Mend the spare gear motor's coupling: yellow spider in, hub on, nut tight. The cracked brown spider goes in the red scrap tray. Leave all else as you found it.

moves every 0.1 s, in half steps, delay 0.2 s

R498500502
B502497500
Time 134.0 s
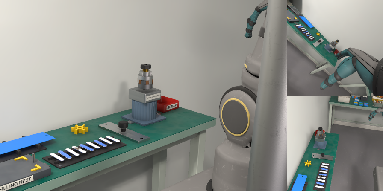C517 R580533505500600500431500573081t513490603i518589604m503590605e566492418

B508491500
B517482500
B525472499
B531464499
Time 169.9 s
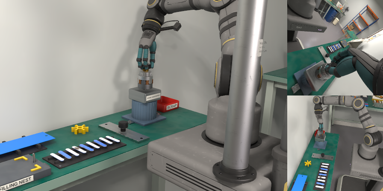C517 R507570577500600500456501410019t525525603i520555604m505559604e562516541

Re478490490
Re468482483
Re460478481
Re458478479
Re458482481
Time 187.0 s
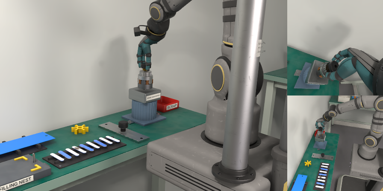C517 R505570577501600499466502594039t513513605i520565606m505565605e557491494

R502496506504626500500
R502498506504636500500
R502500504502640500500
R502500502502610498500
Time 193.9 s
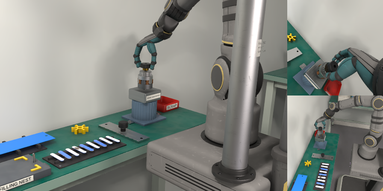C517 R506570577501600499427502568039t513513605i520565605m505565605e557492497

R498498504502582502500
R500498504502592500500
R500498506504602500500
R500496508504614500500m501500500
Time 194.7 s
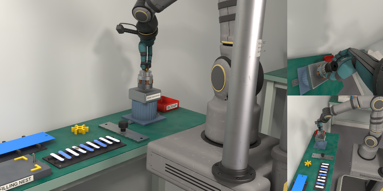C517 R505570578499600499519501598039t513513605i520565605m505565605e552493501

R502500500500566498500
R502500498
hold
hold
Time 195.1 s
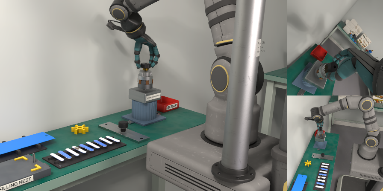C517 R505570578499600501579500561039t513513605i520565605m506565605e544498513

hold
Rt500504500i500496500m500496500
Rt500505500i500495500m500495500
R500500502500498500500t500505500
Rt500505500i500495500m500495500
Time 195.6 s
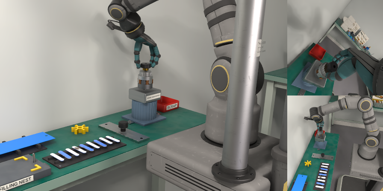C517 R506570578500600500583500556038t513514605i520564605m506564605e543498514

R500500500500492500500t500501500i500495500m500501500
R500500500500484500500t500499500i500498500
R500500500500460500500t500508498i500498499m499496499
R498500500500432500500t501515497i499495499m499492498
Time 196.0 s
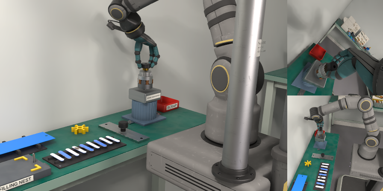C517 R506570578500600500583500556030t513517605i520560605m506561605e543498514

R498500500500400500500t500510498i500496499m500495499
R500498500500380500500t500511498i499495499m500495499
R500500498500372500500t500512497i499494498m500494498
R500500498500372500500t500515496i499493498m500492497
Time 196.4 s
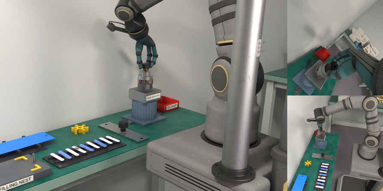C517 R505570578500600500558500581028t514519604i520559605m505560605e548495507

R500500498500384500500t500517495i499491498
R500498500500402500500t500518495i499490498m500490497
R500498500502414500500
R500500502500420502500
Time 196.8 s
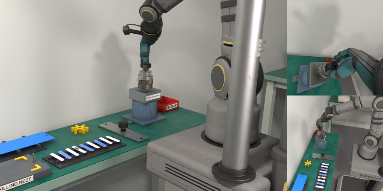C517 R505570577500600499488501599027t514520604i520560605m505561605e555492496

R502500502500418502500
R500500502500416502500
R500498502500414502500
R500498502500398502500
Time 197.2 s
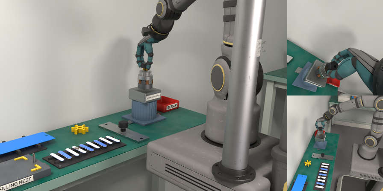C517 R506570577501600499443501582027t513520604i520559605m505560605e557491495

R500498502500380502500
R500498502500366502500
R500498502498360502500e488536610
R500500500498356502500
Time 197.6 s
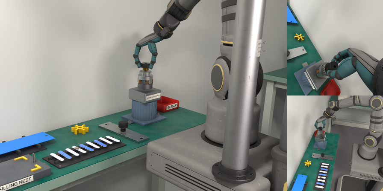C517 R506570577501600500407501538027t514520604i520559605m505560605e556493503

R500500500498356500500t498519495
R500500500498356500500
R500500502498360500500
R500500502496394500500
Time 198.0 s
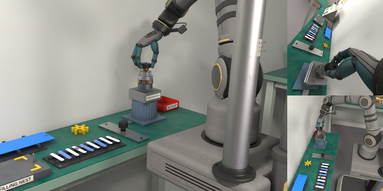C517 R506570577500600501409501458027t514519604i520558605m505559605e554499520

hold
R498500500498476498500
hold
hold
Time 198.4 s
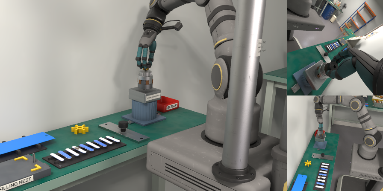C517 R506570577499600500453500412027t514519604i520558605m505559605e549509533

hold
R500500500500500500500
Rt497520494m500492497
hold
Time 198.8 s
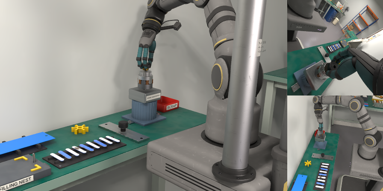C517 R506570577500600501456500410027t514519604i520558605m505559605e548509533

hold
R496500500t499514496i499494498m500494498
R496500500498502498500t500504500i500498500m500498500
R496498500498506498500t501499500i500501500m500501500
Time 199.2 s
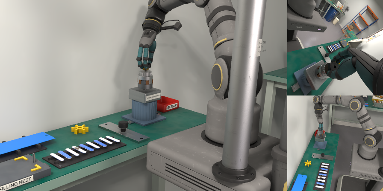C517 R507570577499600501456500410027t512519604i520558605m505560605e549509533

R496498500498516498500t500499500i500501500
R498498500500540498500t500499500i500502500m500502500
R498500498500568500500t500498500i500503500m500503500
R500500498500598500500t500496500i500504500m500504500
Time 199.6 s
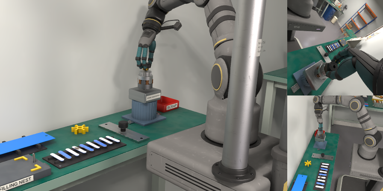C517 R506570577500600500451500413031t513516605i520559605m505561605e549509533

R500498498500622500500
R500498500500636500500
R498498500500640502500i500501500
R500498502500642502500t500501500i500501500
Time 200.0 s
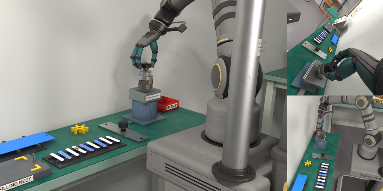C517 R506570577501600501411501454038t513513605i520563605m505564605e553501524

R500498502500638502500i500501500
R500498502500626502500i500501500
R500500502502612500500
R498500502502600500500
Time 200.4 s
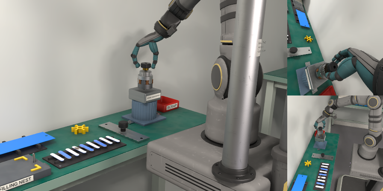C517 R506570577501600500406501534039t513513605i520564605m505565605e556493506

R498498502502590500500
R496498502502582500500
R496498504502578500500
R496498504502582500500
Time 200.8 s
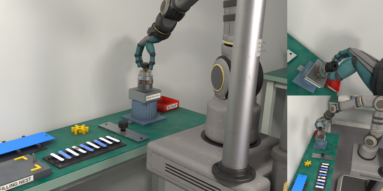C517 R506570577501600499441501581039t513513605i520565605m505565605e557491496

R498498506502592500500
R500496506504600500500
R500496508504614500500
R502496508504628500500
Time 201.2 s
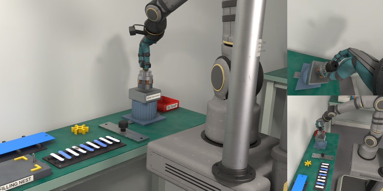C517 R505570577501600498479502598039t513513605i520565605m505565605e556491495

R502498506504638500500
R502498504502640498500
R502500500502610498500
R502502500500564498500
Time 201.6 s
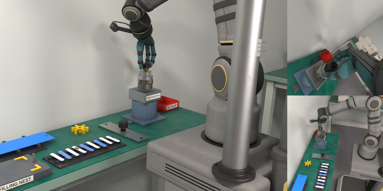C517 R505569578499600500556500583039t513513605i520565605m505565605e550494505

hold
hold
hold
Rt499501500i500499500m500499500
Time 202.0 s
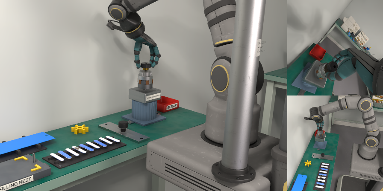C517 R506570578500600501583500556039t513513605i520565605m505565605e543498514

Rt499505500i500495500m500495500
hold
R500500500500498500500t500505500i500495500m500495500
R500498500500494500500t501500500i500495500m500495500
R500498500500484500500t500501500i500501500m501500500
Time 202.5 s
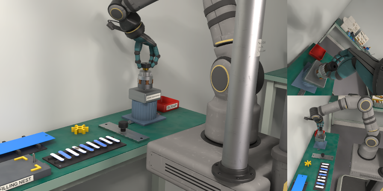C517 R506570578500600500583500556031t513517605i520561605m505561605e543498514

R500500500500460500500t500508498i499497499m500497499
R498500500500432500500t500517496i499494499m500494498
R498500500500400500500t501522494i499490498m499490497
R500498500498380500500t501520495
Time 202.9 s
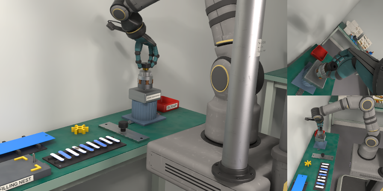C517 R506570578500600500574500567030t513518604i520560605m505561605e545497512

R500498500500370500500t501520494i499490497m500489496
R500500498500372500500
R500500498500386500500
R500500500500402500500
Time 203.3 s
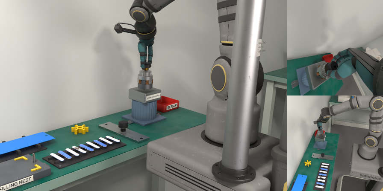C517 R505570578500600499524501597027t514520604i520558605m504560605e553492501

R500498500502414502500
R502498502502420502500
R502498502502418500500
R500500502500416500500
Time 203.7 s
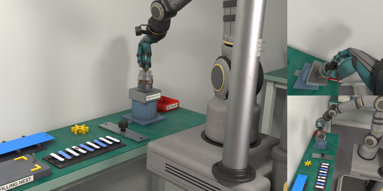C517 R505570577500600499458501591027t513520604i520559605m505561605e557491494

R500498502500412502500
R498498502500398502500
R498498502500380502500t499519495
R498498502500364502500
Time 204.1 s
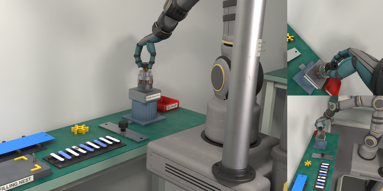C517 R506570577501600500420501560027t514520604i520559605m505560605e557492497

R500498502500358502500e488536610
R500500500500356502500
R500500500498356500500
R500500502498356500500
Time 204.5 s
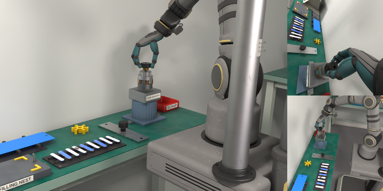C517 R506570577501600501401501488027t513518605i520557604m505559605e555495511

R502500502498360498500t500522494i499493499
R500500502498396500500
R500500502498440498500
hold
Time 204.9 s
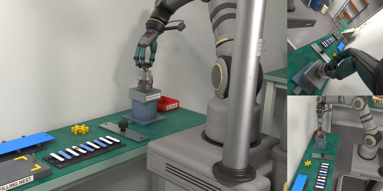C517 R506569577500600501441501419027t513518605i520557605m505559605e551505529

hold
hold
Rt500518495i498493498m500492498
R498500498500502500500t500508498i499497499m500497499
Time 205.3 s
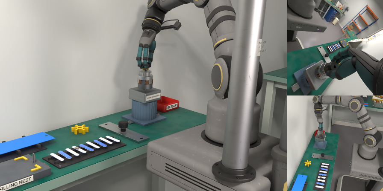C517 R506569577500600500456500410027t513519605i521558605m505559605e548509533

R498500498500506500500t500499500i500501500m500501500
R498498500500516498500t500499500
R498498500500540498500t500499500i500502500m500502500
R498498500500566498500t500499500i500502500m500502500
R500500498500590500500t500496500i500505500m500505500
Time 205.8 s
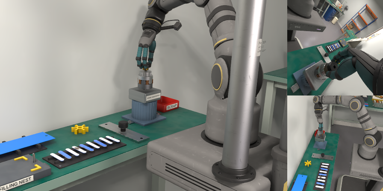C517 R506569577500600501453500412031t513516605i521559605m505560605e549508532

R500500498500602500500t499496500i500505500m500503500
R500498500500608502500m500502500
R500498500500608502500t499500500m500501500
R500498502500610502500t500501500
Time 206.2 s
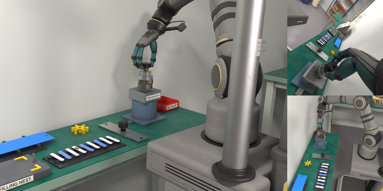C517 R506570577501600501419501442038t513513605i521563605m505564605e553502525

R500498502500610500500
R500500502500610500500
R498500502500602500500
R500498502502572502500i499500500
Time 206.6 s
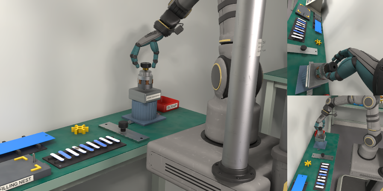C517 R506569577500600500400500503039t513513605i521565605m505565605e555495511

R500498502502538502500
hold
hold
hold
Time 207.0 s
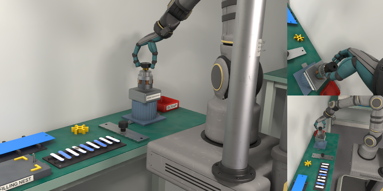C517 R506569577500600500412500548039t513513605i520565605m505565605e557492501

hold
Rt500506500i500496500m500495500
hold
Ri500496500
R500500500500498500500t500500499i500496500m500495500
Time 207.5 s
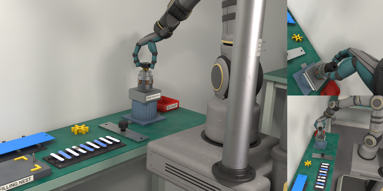C517 R505569577500600501413500549035t513515605i520563605m505563605e557492500

R500500500500492500500i500496500m500501500
R500500500500484500500i500496500m500501500
R500500502498460500500i500496500m500501500
R500500502498434498500t500504500i500499500m500497500
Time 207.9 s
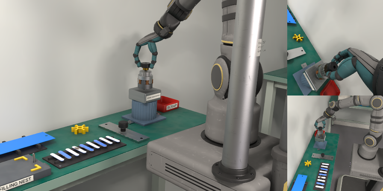C517 R506569577500600501411500546031t513516604i520559605m505561605e557492500

R500500502500406498500t501509499i500497499m500494499
R502500500500388500500t501511499
R502500500500378500500t501512498i499495499m500494498
R502500500498374500500t500514497i499495499m500494498
